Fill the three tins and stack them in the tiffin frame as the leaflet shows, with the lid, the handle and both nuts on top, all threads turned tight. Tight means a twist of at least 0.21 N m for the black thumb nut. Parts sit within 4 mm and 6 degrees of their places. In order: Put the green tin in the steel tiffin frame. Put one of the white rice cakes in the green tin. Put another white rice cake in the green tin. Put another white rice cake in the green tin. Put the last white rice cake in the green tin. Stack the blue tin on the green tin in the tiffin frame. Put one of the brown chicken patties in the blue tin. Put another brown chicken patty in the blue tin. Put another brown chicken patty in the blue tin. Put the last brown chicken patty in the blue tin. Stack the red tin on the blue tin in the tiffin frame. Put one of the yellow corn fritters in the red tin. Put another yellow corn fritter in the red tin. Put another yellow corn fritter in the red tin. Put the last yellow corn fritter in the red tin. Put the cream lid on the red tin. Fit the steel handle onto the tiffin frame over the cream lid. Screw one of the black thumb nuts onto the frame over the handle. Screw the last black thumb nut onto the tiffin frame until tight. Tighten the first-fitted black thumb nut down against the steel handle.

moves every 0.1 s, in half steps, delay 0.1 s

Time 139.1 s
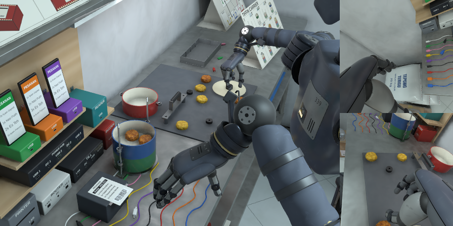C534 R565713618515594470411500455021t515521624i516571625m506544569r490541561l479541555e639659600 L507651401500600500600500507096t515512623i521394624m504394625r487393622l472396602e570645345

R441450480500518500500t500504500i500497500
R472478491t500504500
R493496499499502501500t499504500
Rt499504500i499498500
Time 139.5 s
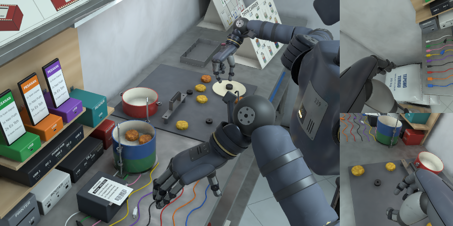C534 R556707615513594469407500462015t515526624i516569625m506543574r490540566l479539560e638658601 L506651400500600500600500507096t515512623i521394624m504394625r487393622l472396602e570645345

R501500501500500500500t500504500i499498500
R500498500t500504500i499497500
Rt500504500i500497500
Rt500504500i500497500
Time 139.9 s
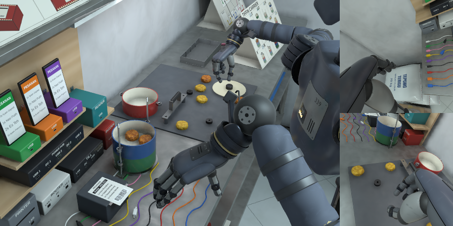C534 R556707616513594469407500462009t515531624i515566625m506543574r490540566l479539560e638658601 L506651401500600500600500507096t515512623i521394624m504394625r487393622l472396602e570645345

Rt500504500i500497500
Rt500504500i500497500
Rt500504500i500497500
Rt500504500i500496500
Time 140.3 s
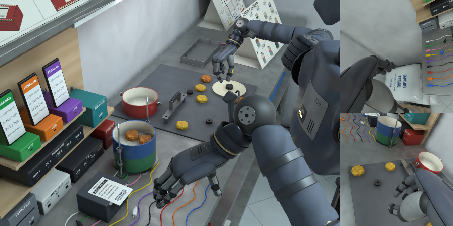C534 R556707616513594469407500462002t515536624i515563625m506543574r490540566l479539560e638658601 L506651401500600500600500507096t515512623i521394624m504394625r487393622l472396602e570645345

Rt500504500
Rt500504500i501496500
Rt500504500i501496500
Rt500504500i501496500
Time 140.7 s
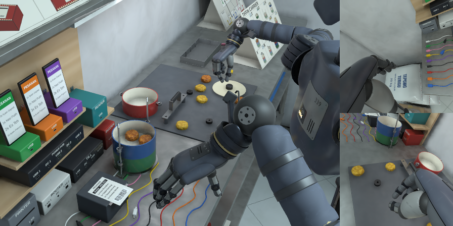C534 R556707616513594469407500462000t515540624i516558625m506543575r490540566l479539560e638658601 L506651401500600500600500507096t515512623i521394624m504394625r487393622l472396602e570645345

Ri500496500
R503500500t500489500i499506500
R510498504500498500500t500480500i499515500
R524500513500494500500t500474500i499523500
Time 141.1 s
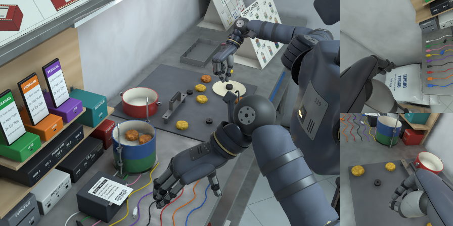C534 R557706616513594469408500462005t515533625i516562625m506544575r490540566l479539560e638658601 L506651401500600500600500507096t515512623i521394624m504394625r487393622l472396602e570645345

R540504523500490500500t500476500i499522500
R552514530500488500500
R559532534500486500500
R559546534500486500500i500502500
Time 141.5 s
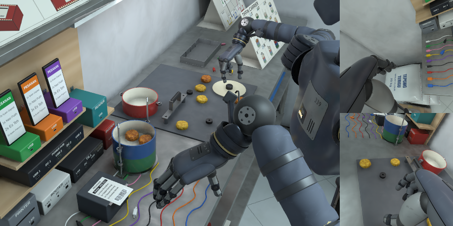C534 R568710622515594470411500454039t515510625i515584625m506544575r490540566l479539560e639658600 L506651400500600500600500507096t515512623i521394624m504394625r487393622l472396602e570645345

R551548528500488500500
R537542520500490500500
R524530513
R513518507501498499500
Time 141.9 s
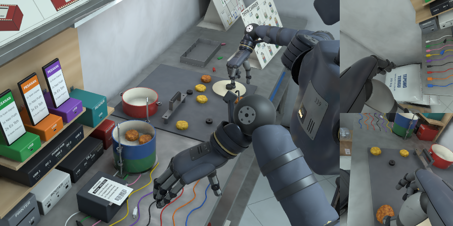C534 R577719627517594471415499448040t515509625i515584625m506544575r490540566l479539560e639660600 L506651401500600500600500507096t515512623i521394624m504394625r487393622l472396602e570645345

R506508503
hold
hold
R500510500
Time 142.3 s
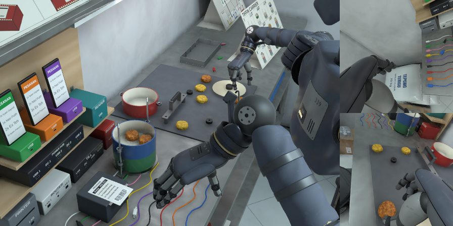C534 R577720627518594471415500448040t515509625i515584625m506544575r490540566l479539560e639660600 L506651401500600500600500507096t515512623i521394624m504394625r487393622l472396602e570645345

R499522499
R499542499499498499500
R500558497t500503500i500497500
R499562499i501496500m500500499l500500499
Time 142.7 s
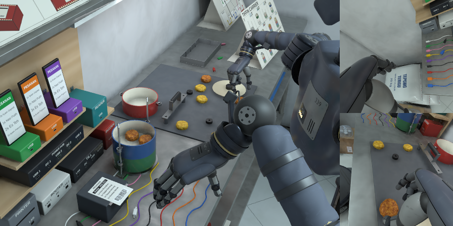C534 R577729627519594471415500447039t515509625i515584625m506544575r490540566l479539560e636663600 L506651400500600500600500507096t515512623i521394624m504394625r487393622l472396602e570645345

R500556500i500498500
R500540500t500503500i500497500
R501526499t500504500i500496500m500500497r500501498l501500498
R500512500t500500499i500501500m500500501r500500501l501500500
